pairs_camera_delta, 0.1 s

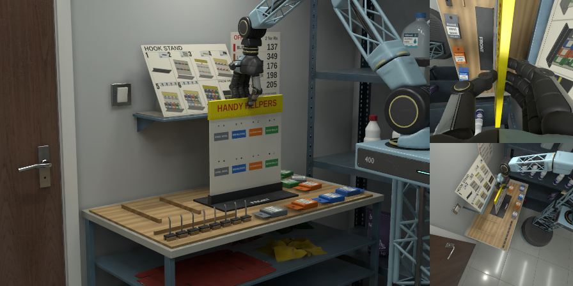R 124 -166 2430, -6 96 28, -62 -25 74, 10, tips 0 -18 176, 30 15 178, 0 15 178, -30 14 178. Base. Camera 658, 0 -98 -17

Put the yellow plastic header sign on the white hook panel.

position x=+1 y=+6 z=-1 rotation rx=-0.7 ry=+0.3 rz=+0.8 grip=-10 thumb thumb_x=+0 thumb_y=+15 thumb_z=-6 index index_x=+0 index_y=-7 index_z=-3 middle middle_x=+0 middle_y=-9 middle_z=-3 ring ring_x=+0 ring_y=-10 ring_z=-4 | base forward=+0 left=+0 turn_left=+0.0
